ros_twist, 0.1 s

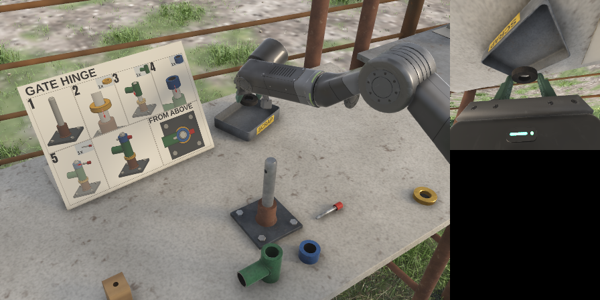R 860 -341 87, 43 -38 -82, 67 74 0, 52. Camera 363 615 742, 40 -67 -62, -86 -52 0

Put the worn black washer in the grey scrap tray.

twist: {linear: {x: -0.009, y: 0.009, z: -0.024}, angular: {x: 0.00, y: 0.00, z: 0.00}}
gripper: {position: 0.042}
